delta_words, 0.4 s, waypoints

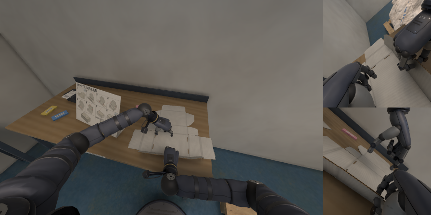R 36 640 266, 4 93 36, 10 -36 93, 0, tips 18 38 105, 19 53 108, 6 45 63, -10 42 56, -22 42 51. L 16 581 369, 0 100 4, -99 0 11, 53, tips 15 0 124, 15 -93 126, 6 -44 74, -9 -40 66, -21 -39 59. Base. Head 6 43. Camera 1481, 0 69 73, 100 0 0

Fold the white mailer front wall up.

R right 11 near 34 tipnear 3 ccw 3t502514491i502485490m500500500r500500500l501499501 L right 10 down 2 near 32 tipnear 2 ccw 3 close 1t500500500i500500500m500500499r500500500l500500500
